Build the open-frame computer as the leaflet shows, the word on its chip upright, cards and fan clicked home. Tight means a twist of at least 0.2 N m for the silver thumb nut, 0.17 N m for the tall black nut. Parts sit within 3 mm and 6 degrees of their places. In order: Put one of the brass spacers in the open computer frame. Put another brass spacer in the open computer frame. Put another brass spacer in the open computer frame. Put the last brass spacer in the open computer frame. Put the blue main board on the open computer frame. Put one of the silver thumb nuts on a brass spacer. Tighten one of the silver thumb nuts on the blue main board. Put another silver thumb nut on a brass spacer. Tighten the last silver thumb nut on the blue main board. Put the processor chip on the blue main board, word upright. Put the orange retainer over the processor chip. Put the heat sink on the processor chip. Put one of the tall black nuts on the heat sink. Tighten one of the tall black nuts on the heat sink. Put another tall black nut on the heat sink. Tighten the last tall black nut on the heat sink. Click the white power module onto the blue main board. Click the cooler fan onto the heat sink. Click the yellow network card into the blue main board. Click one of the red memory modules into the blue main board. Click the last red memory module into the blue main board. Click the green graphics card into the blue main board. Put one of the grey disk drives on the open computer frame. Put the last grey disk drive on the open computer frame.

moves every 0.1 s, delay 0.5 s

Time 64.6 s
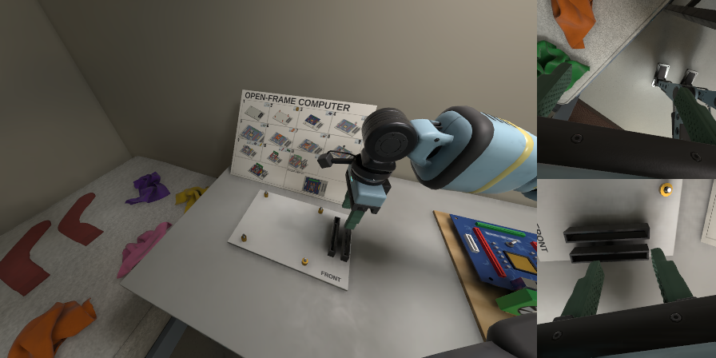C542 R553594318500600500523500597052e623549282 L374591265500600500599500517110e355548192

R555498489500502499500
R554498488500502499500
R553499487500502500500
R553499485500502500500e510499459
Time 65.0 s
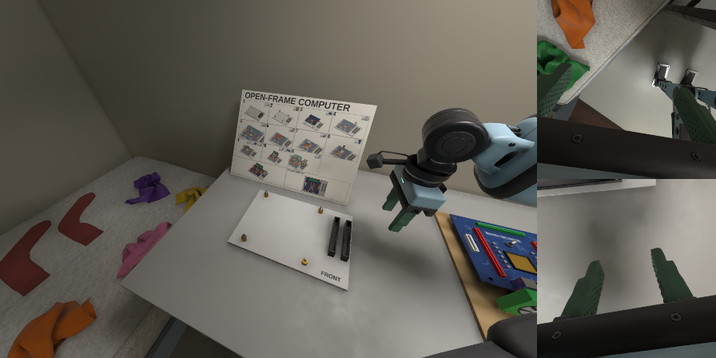C542 R577593315500600499527501596052e636549264 L374591265500600500599500517110e355548192

R553498484500502499500e507502461
R553498483500503499500e505502464
R551499482e503501466
R546503483500502500500e501500471
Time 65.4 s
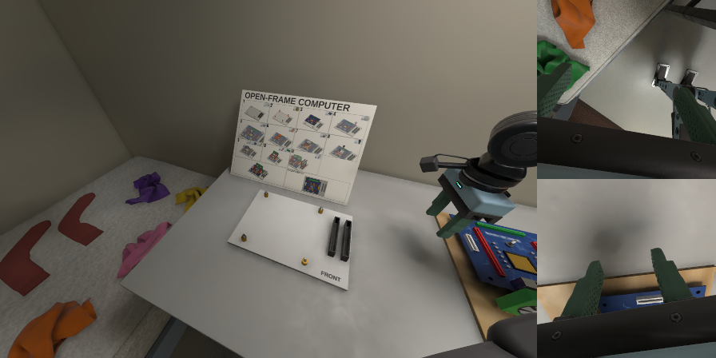C542 R601592309500600500529500596052e643547244 L374591265500600500599500517110e355548192

R539508485500502500500e500500476
R530512488500502499500e500502482
R521514491500502499500e499500488
R511513496e500500493
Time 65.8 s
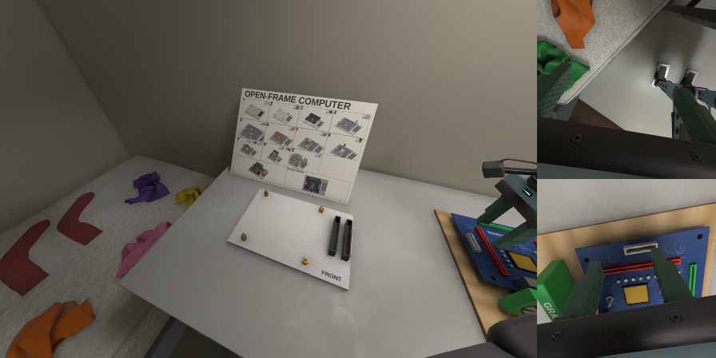C542 R624591302500600500533500595052e645547228 L374590265500600500599500517110e355547191

R503511498500501500500e500501497
R500507501
hold
R499501500
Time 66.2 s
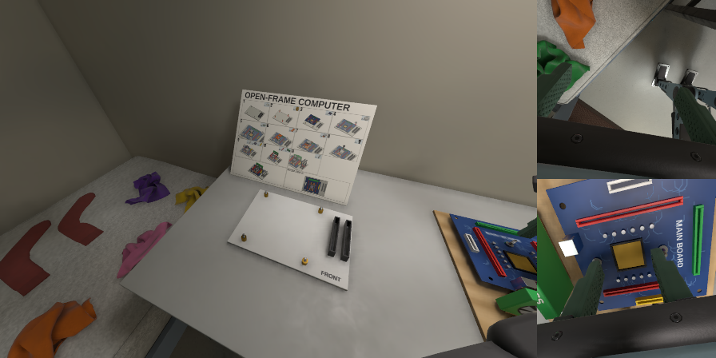C542 R639596296500600500535500594052e645548220 L374591265500600500599500517110e355548192

hold
hold
hold
R500505500
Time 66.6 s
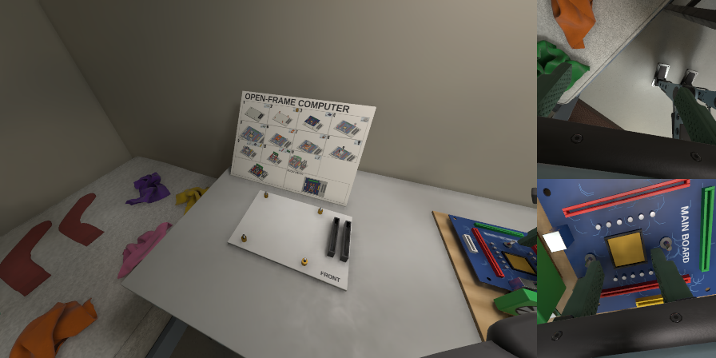C542 R641601295500600500536500593052e645549219 L374592265500600500599500517110e355548192

R500510500
R500513500
R500514500
R500513500
